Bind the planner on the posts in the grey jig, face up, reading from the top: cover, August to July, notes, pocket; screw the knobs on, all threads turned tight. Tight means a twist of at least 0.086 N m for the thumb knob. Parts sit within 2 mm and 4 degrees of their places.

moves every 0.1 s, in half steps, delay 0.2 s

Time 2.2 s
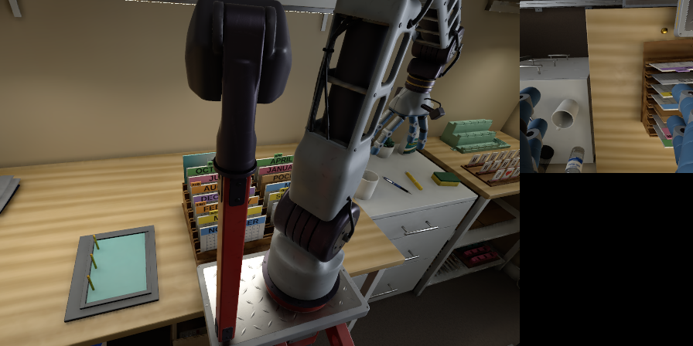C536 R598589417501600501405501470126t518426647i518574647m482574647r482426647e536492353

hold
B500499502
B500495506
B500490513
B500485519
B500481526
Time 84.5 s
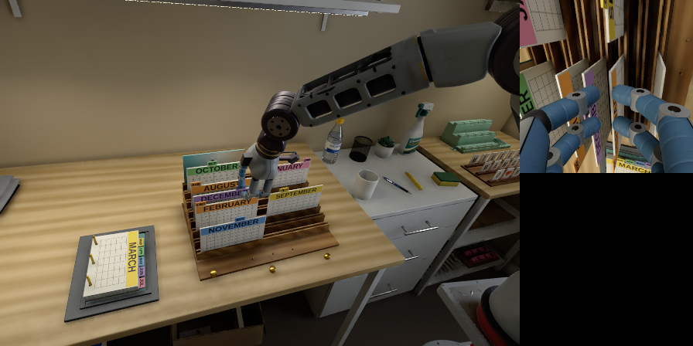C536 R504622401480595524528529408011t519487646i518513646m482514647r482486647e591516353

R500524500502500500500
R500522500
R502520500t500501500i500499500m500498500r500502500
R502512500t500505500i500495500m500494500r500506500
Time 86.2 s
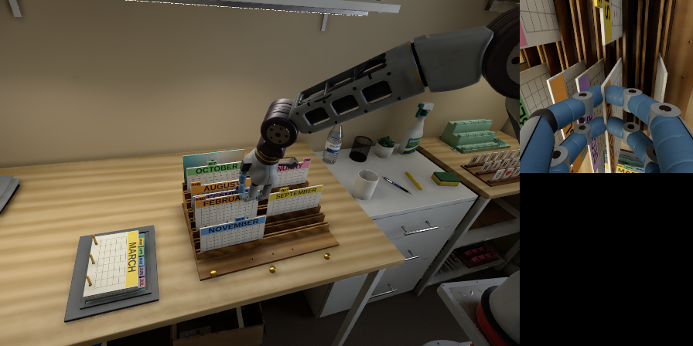C536 R504622401480595525528530409000t519493645i518505645m482506646r482494646e592515352

R441416492472526524500
R427422485464534532500
R420444475458536533500
R422468467454536533500
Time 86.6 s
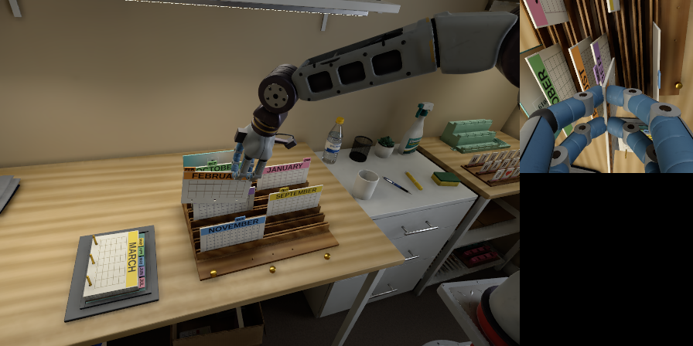C536 R492602399467594511505514401000t519493645i518506645m482506646r482494646e594514353

R425500455450534531500
R428524445450534529500
R428548439448534528500
R431562434448532528500
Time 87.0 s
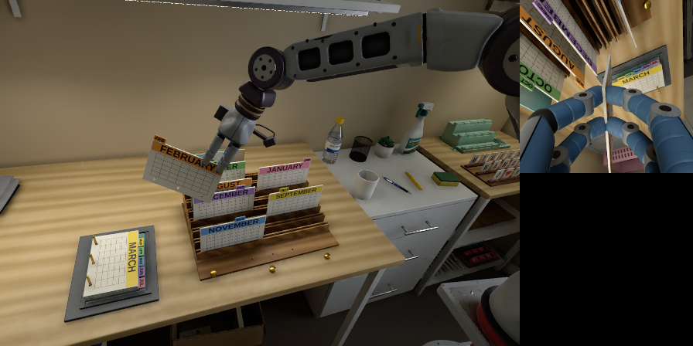C536 R477599391449586493483482403000t519493645i518505645m482506646r482494646e589518356

R435566434450532525500i500463473m500461470
R439564434451532523500
R442564438453530523500
R444564442455530521500
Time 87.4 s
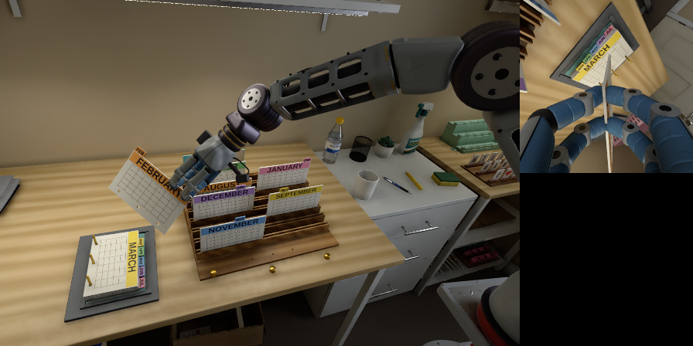C536 R462610376431569477469443424000t519493645i518505645m482506646r482494646e581526356

R446566443455532521500
R450568447455532519500
R455574455455532519500
R460576465457532521500
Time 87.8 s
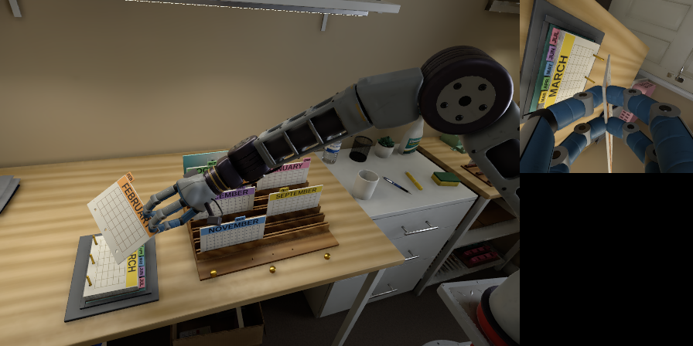C536 R449623364416548475466417456000t519493645i518505645m482506646r482494646e571536353

R473568480465526518500
R485550493475518514500
R494528500486510507500
R498512498
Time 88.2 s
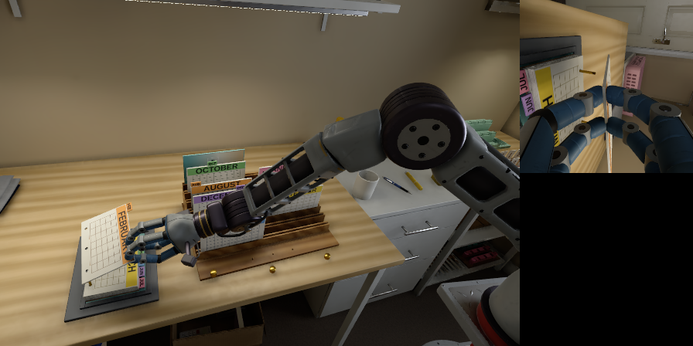C536 R441636358406530482472405488000t519493645i518505645m482506646r482494646e561550351

hold
hold
hold
hold
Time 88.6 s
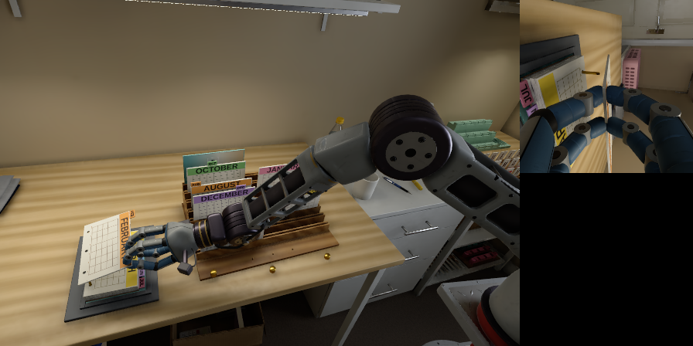C536 R440638358405528483473404492000t519493645i518505645m482506646r482494646e561551351

hold
R500500498
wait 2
Ri500464473m500461471r500541467
hold
R500502500500502500500
R502508500502508498500
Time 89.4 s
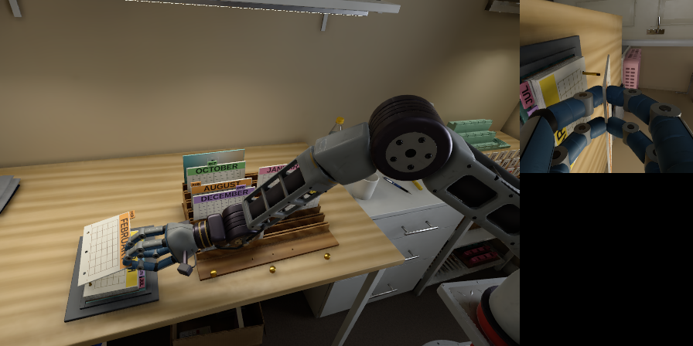C536 R440638357405528483473404492000t519493645i518505645m482506646r482494646e561551351

R504512498502510498500
R502512498
R500512502
R500514502
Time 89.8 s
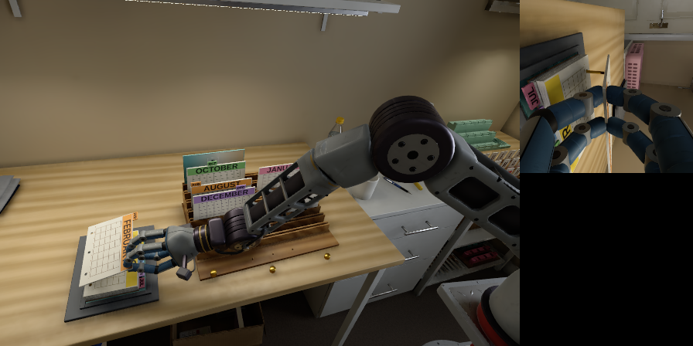C536 R441641357405529488472404493000t519493645i518505645m482506646r482494646e560551349

R500516500
R500516500
R500514500
R500514500
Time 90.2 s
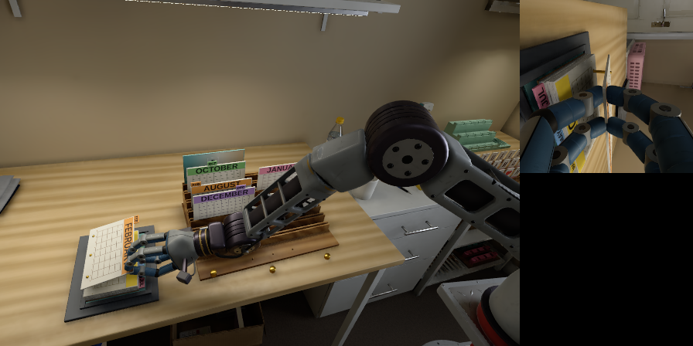C536 R441644357405529488472404493000t519493645i518505645m482506646r482494646e559553349

R500512500
R500508500
hold
hold
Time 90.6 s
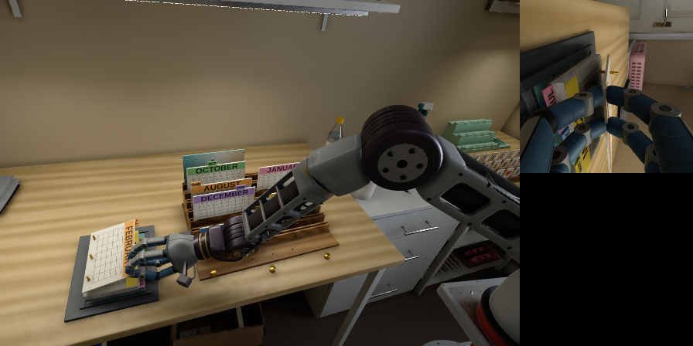C536 R440646357405529488472404493000t519493645i518505645m482506646r482494646e558555350

hold
hold
hold
R500498500
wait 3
R500504500i500464474r500541466
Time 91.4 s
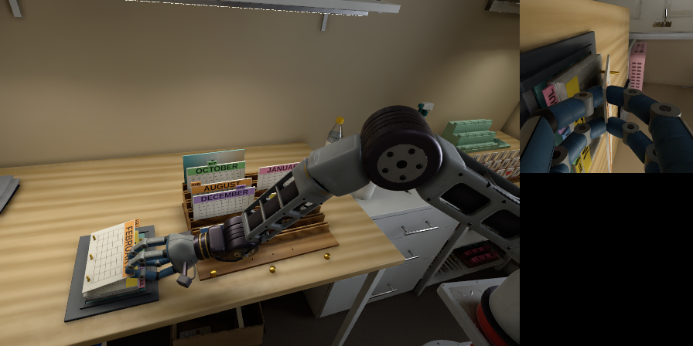C536 R440646357405529488472404493000t519493645i518505645m482506646r482494646e558555350

R500508500t500523486i500472482m500469480r500534476
R500508500t500508496i500489495m500488495r500513494
Rt500499500i500499500m500499500r500500501
Ri500499500m500501500r500499500
Ri500500499
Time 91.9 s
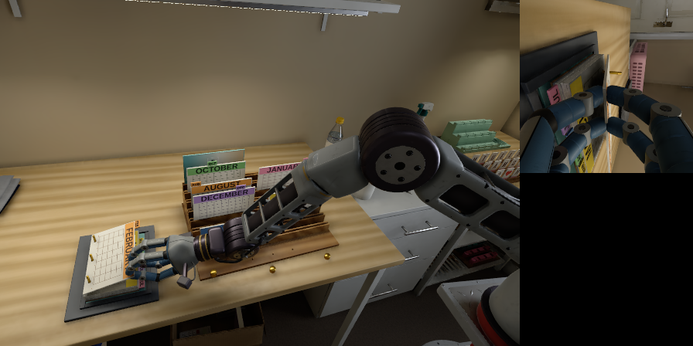C536 R440647357405529488472404493000t519492646i518506646m482507646r482492647e558556350

Rt500500499i500500499m500500499r500500499
Rt500498499i500502499m500502499r500499499
Rt500497499i500504499m500503499r500497499
Rt500497500i500503500
Rt500499500
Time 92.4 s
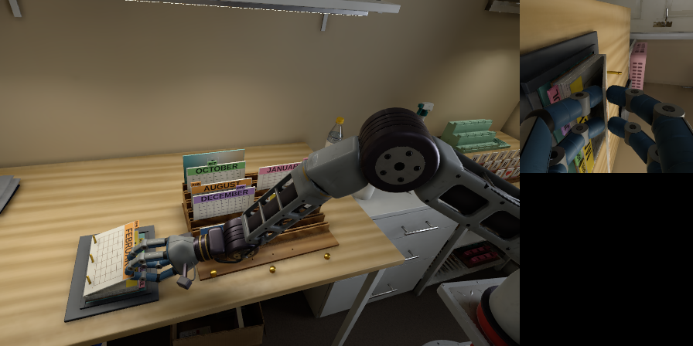C536 R440647357405529488472404493003t519489645i518508645m482509646r482490647e558556350

R504498502t500501500
R520498503r500501500
R540494505
R553480507500498498500
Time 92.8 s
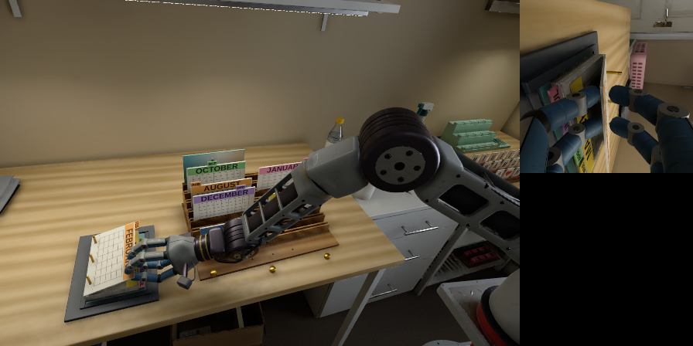C536 R441647358405529488472404493007t519488645i518511645m482511645r482488646e558555350

R561462506504496496500i500501500m500502500r500498500
R575436505511484489500t500499501i500502501m500502501
R587418506519472483500t500498501m500502501
R592418520527466478500i500502501
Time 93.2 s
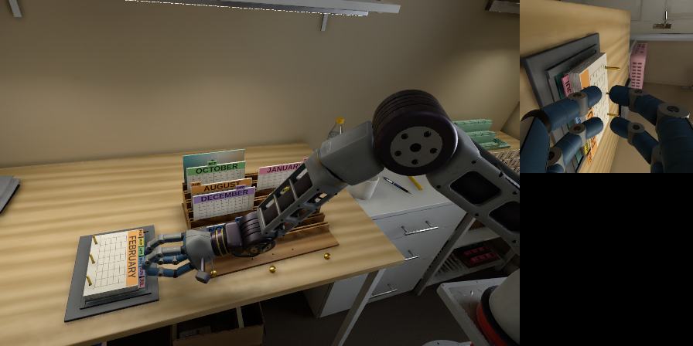C536 R454641359406531486470405490007t519488645i518511645m482512645r482488646e566541352

R592430532532462476500
R592442554536458476500m500501500
R589454570539458477500
R586466584541458479500i500501500
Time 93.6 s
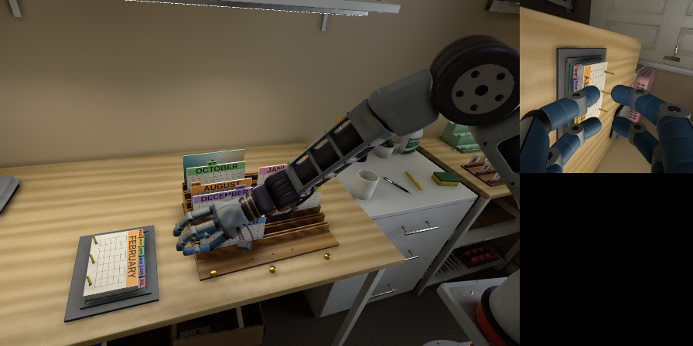C536 R476624365420552471462418457011t519487646i518513646m482513646r482487646e585522356

R586474594541458479500
R587478602541458479500
R587482602543458479500
R585482603543460479500
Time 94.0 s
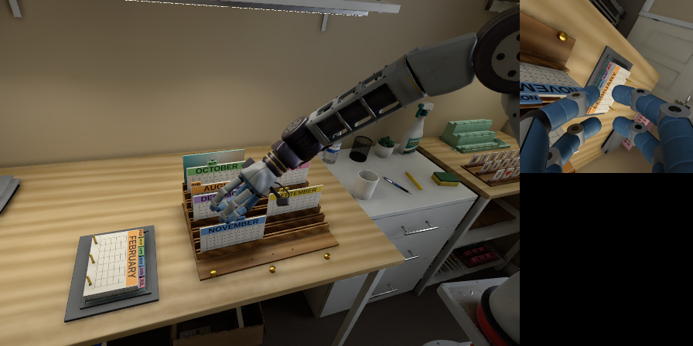C536 R493619382436570468468438429011t519487646i518514646m482514646r482486646e597516363

R585482603543460479500
R585482603543460479500
R587484602543462479500
R587486602545462479500
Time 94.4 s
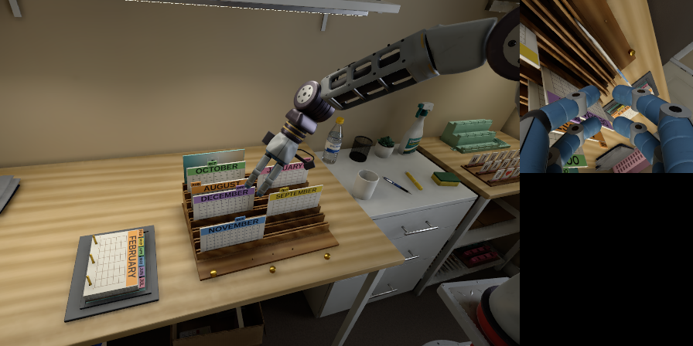C536 R515615406458588478489471405012t519487646i518514646m482514646r482486646e604513367

R585488601545462477500
R581494597541462477500
R576500593539464479500
R559506572531472484500
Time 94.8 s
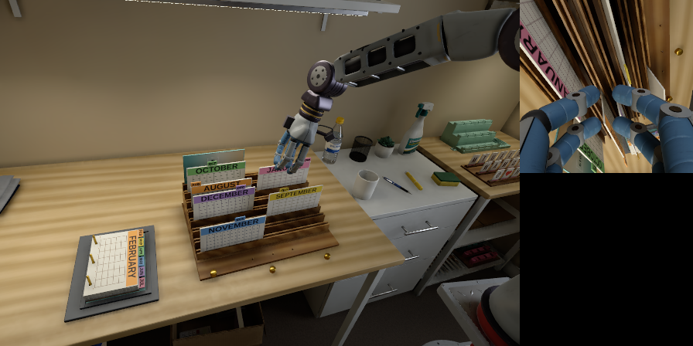C536 R534613428476597498515502401012t519487646i518514646m482514646r482486646e609511369

R539510549521482489500
R518510527512490493500
hold
R500500502
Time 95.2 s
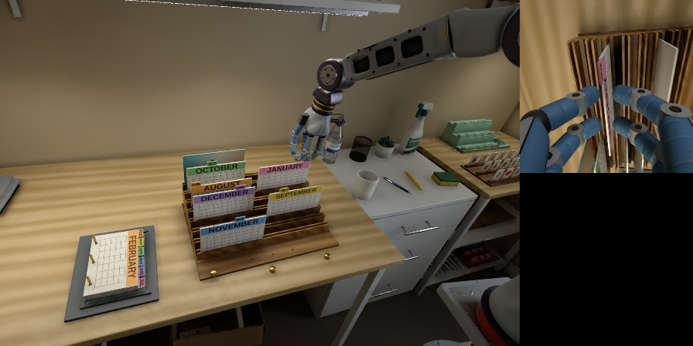C536 R544614440484598511530515406012t519487646i518514646m482514646r482486646e611511370

hold
R500502500
R500514498
R502526498
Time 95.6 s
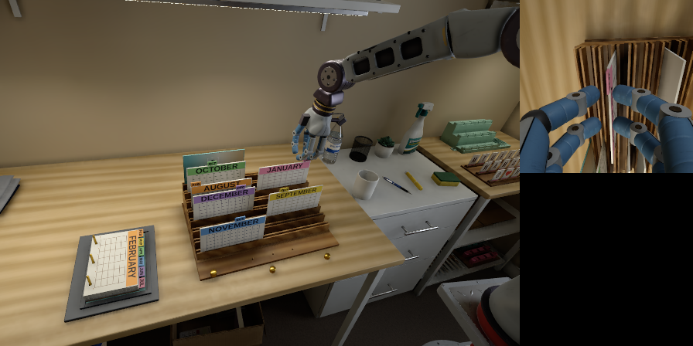C536 R544615440484598512531516406012t519487646i518514646m482514646r482486646e611511370

R502528498
R502524500
R500522500
R500520500502500500500t500501500i500499500m500499500
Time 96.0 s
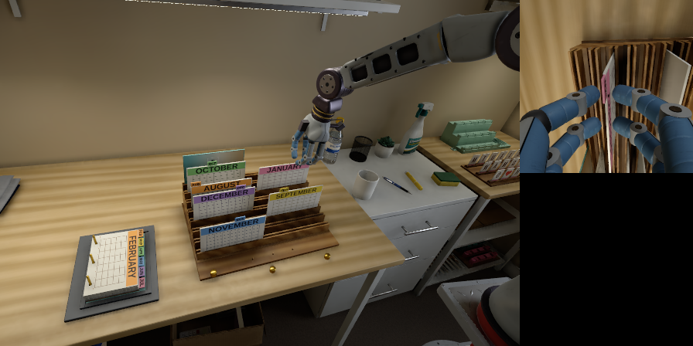C536 R544620440484598511531516406012t519487646i518514646m482514646r482486646e610513372

R500512500t500504500i500496500m500496500r500504500
R500504500
Rt500504500i500496500m500496500
Rt500504500i500496500m500495500r500504500
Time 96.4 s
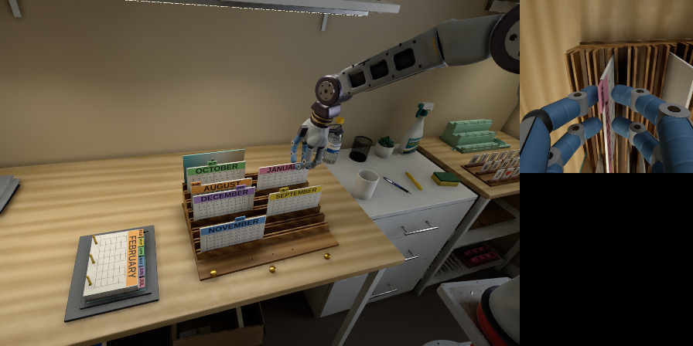C536 R544623440484598512531517406006t519490646i518511646m482511646r482489646e609513372

Rt500504500i500496500r500504500
Rt500499500i500496500m500498500r500504500
Rt500501500i500499500r500501500
Rt500512494i500484492m500483492r500515492
Rt500524487i500469481m500468480r500530481
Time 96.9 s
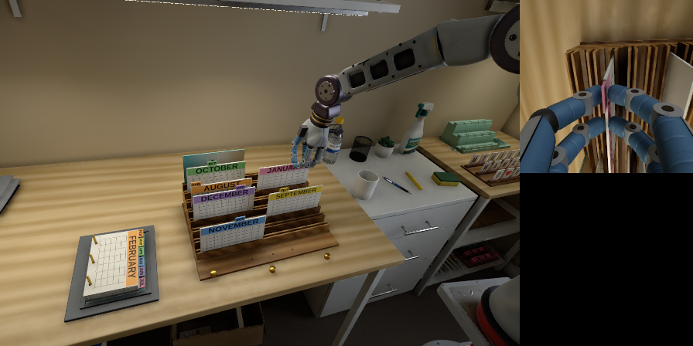C536 R544623440484598512531517406002t519491647i518508647m482509647r482492647e609513372

R500500500t500531479i500459468m500459468r500540469
R500486500i500461470m500460469r500539470
R500470500t500529480
R500452500500502500500r500538471
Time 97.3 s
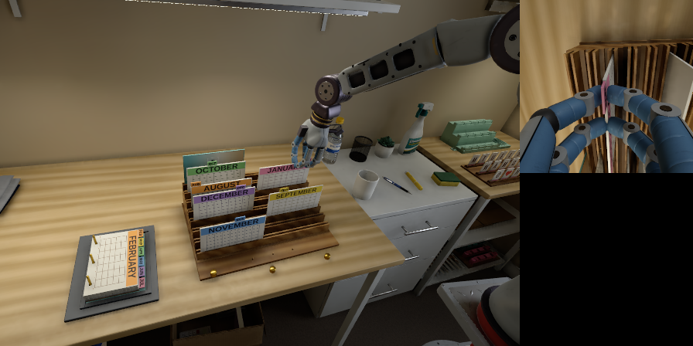C536 R544622440485598512531517406000t519494646i518506645m482506646r482494645e609513372

R498440500498504500500t500528481m500464472r500534473
R486428495492512507500
R471422486485522515500
R452422473476532524500
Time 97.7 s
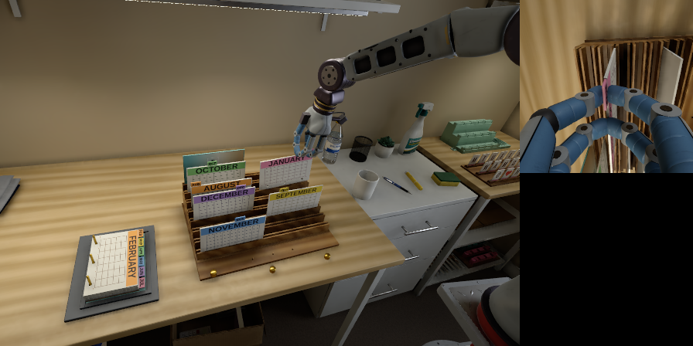C536 R543609440483598511526515405000t519495645i518506646m482504644r482496644e612510369

R437428460468542530500
R424444443464544530500
R415462429462542529500
R406490420460538527500
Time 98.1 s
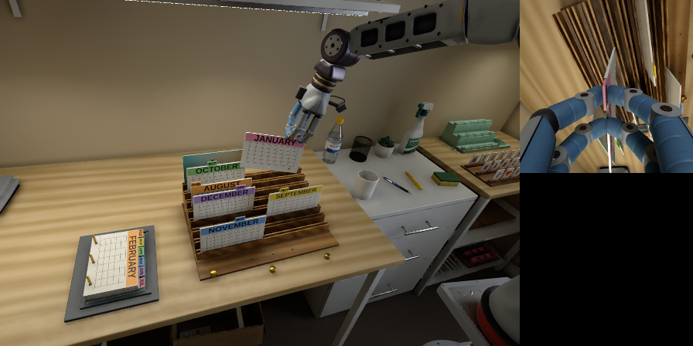C536 R530594430465594497497496400000t519495645i518506646m482504645r482496644e614508366

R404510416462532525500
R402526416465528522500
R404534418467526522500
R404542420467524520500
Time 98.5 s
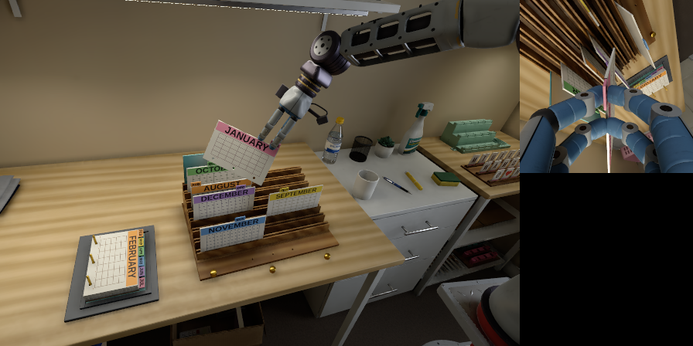C536 R509594413447583484476467409000t519495645i518506646m482504645r482496644e608509364

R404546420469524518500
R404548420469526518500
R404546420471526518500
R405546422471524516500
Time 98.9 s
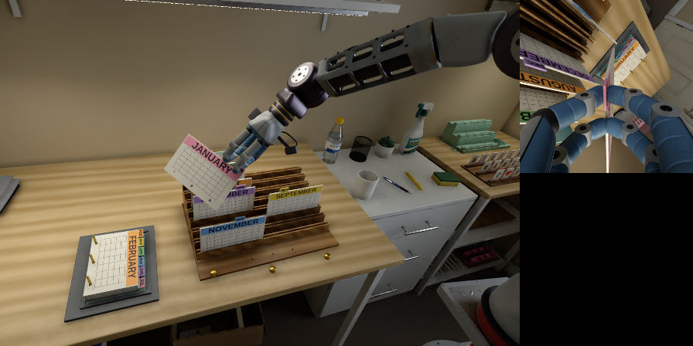C536 R485603393431568476466440427000t519495645i518506646m482504645r482496644e598514362

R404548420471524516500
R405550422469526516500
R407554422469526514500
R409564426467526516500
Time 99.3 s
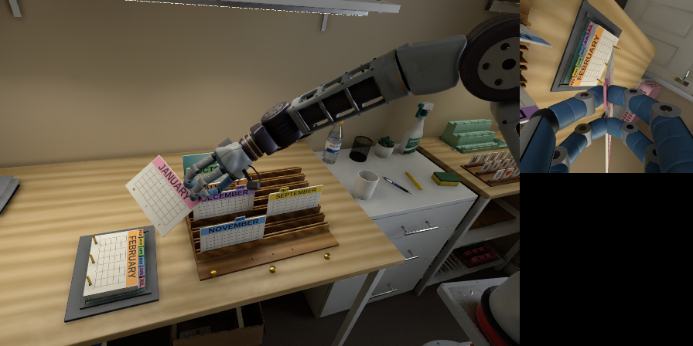C536 R466611378421556476463424447000t519495645i518506646m482504645r482496644e585523358

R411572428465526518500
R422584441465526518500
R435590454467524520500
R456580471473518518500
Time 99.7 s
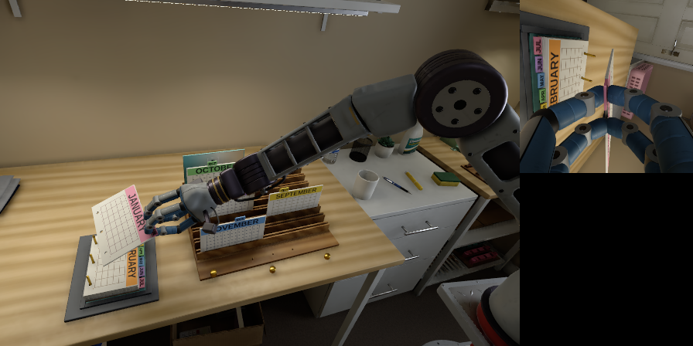C536 R445628362410538480466408479000t519495645i518506646m482504645r482495644e569538353

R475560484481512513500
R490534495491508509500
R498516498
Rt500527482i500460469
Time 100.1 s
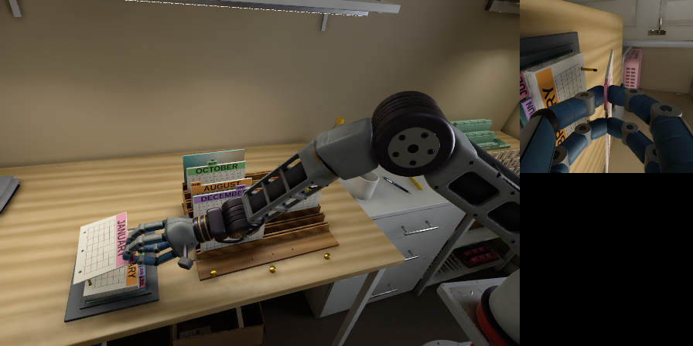C536 R440638359405528483473404493000t519495645i518506646m482504645r482495644e561551352

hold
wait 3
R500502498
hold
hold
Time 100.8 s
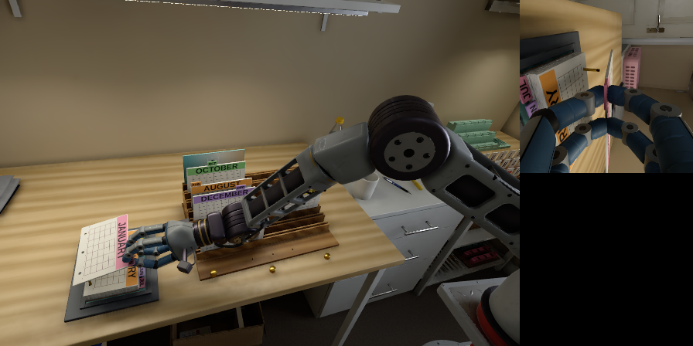C536 R440638359405528484473404493000t519495645i518506646m482504645r482495644e560551351

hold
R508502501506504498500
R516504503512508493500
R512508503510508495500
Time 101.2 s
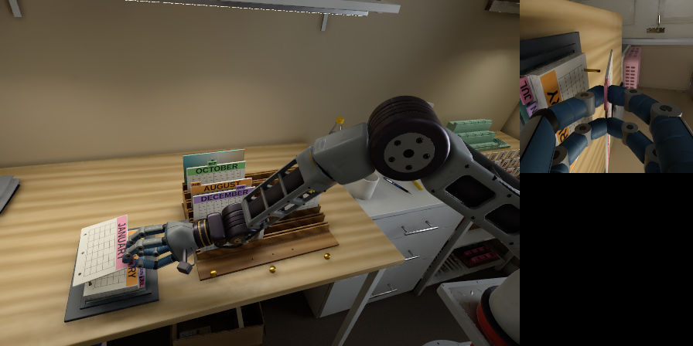C536 R440639359405529485473404491000t519495645i518506646m482504645r482495644e561551351

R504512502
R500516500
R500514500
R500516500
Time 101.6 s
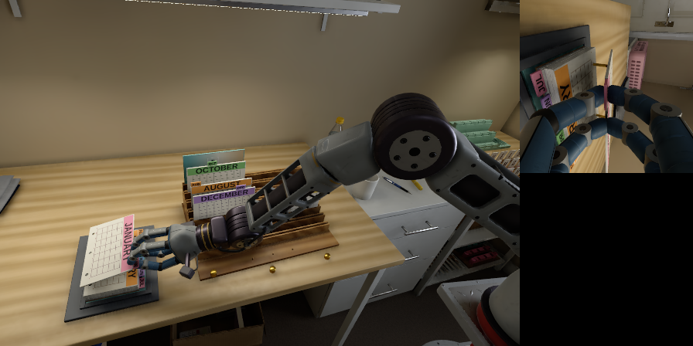C536 R442642359406531490470405488000t519495645i518506646m482504645r482495644e561550350

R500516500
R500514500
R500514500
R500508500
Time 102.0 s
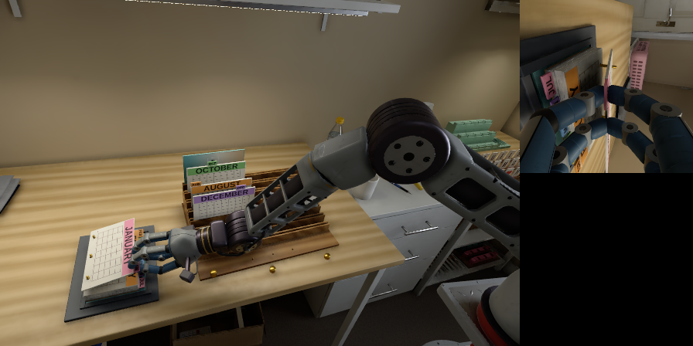C536 R442645359406531490470405488000t519495645i518506646m482504645r482495644e560552350

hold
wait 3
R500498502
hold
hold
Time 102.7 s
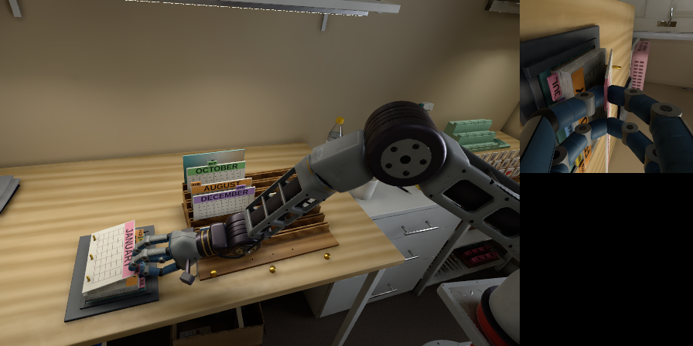C536 R442646359406531490470405488000t519495645i518506646m482504645r482495644e559553350

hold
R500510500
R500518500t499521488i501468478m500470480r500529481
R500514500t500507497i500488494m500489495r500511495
